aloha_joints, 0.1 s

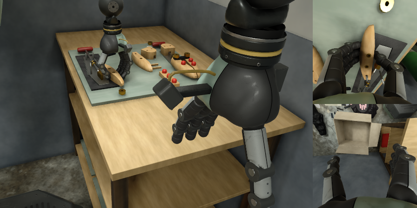R joints 5 120 -20 106 -67 25 15, 376 -571 220, 0 0 -100, 0 100 0, 126, tips 0 -75 145, 23 74 147, 0 74 147, -23 74 147. L joints 108 16 -130 117 -51 -2 -163, 432 83 38, 3 -3 -100, -98 -21 -2, 31, tips 0 28 145, 23 -18 146, 0 -21 147, -23 -21 147. Torso joints 747. Base. Camera 181 -767 467, 38 76 -53, 91 -41 6
[1.880, 0.277, -2.265, 2.048, -0.883, -0.032, -2.838, 0.25, 0.000, 0.028, 0.145, 0.023, -0.018, 0.146, 0.000, -0.021, 0.147, -0.023, -0.021, 0.147, 0.096, 2.090, -0.358, 1.857, -1.172, 0.431, 0.256, 1.00, 0.000, -0.075, 0.145, 0.023, 0.074, 0.147, 0.000, 0.074, 0.147, -0.023, 0.074, 0.147, 0.747, 0.000, 0.000, 0.000]

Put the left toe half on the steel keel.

[1.920, 0.299, -2.242, 2.055, -0.913, 0.016, -2.790, 0.26, 0.000, 0.029, 0.144, 0.023, -0.020, 0.146, 0.000, -0.023, 0.147, -0.023, -0.023, 0.147, 0.098, 2.090, -0.359, 1.858, -1.173, 0.431, 0.256, 1.00, 0.000, -0.075, 0.145, 0.023, 0.074, 0.147, 0.000, 0.074, 0.147, -0.023, 0.074, 0.147, 0.747, 0.000, 0.000, 0.000]
